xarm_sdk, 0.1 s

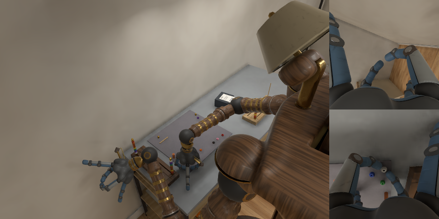R 495 44 849, -1 0 -100, 76 65 0, 23, tips 0 -21 163, 144 0 160, 0 21 163, -146 0 157. L 646 510 1065, 43 83 -36, 79 -54 -28, 12, tips 0 16 163, 144 0 159, 0 -16 163, -143 0 160. Base. Camera -98 653 2023, 60 -49 -63, -69 -72 -10
right.set_servo_cartesian([494.8, 44.2, 849.4, -179.8, -0.3, 130.6])
right.set_gripper_position(100)
right.move_thumb(0.0, -21.4, 162.7)
right.move_index(143.9, 0.3, 159.5)
right.move_middle(0.0, 21.3, 162.7)
right.move_ring(-146.1, 0.0, 157.3)
left.set_servo_cartesian([645.9, 510.1, 1065.2, -142.3, -62.6, 21.4])
left.set_gripper_position(52)
left.move_thumb(0.0, 16.0, 162.6)
left.move_index(144.0, 0.2, 159.5)
left.move_middle(0.2, -15.6, 162.6)
left.move_ring(-143.1, 0.0, 160.2)
base.move(0.0, 0.0, 0.0)

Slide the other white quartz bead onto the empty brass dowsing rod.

right.set_servo_cartesian([494.8, 43.9, 847.5, -179.9, -0.2, 130.6])
right.move_thumb(0.0, -20.4, 162.7)
right.move_index(145.8, 0.3, 157.7)
right.move_middle(0.0, 20.3, 162.7)
right.move_ring(-146.9, 0.0, 156.9)
left.set_servo_cartesian([645.7, 510.1, 1065.2, -142.1, -62.7, 21.2])
left.move_thumb(0.0, 16.1, 162.6)
left.move_index(146.3, 0.2, 157.3)
left.move_middle(0.2, -15.3, 162.0)
left.move_ring(-146.9, 0.0, 156.5)
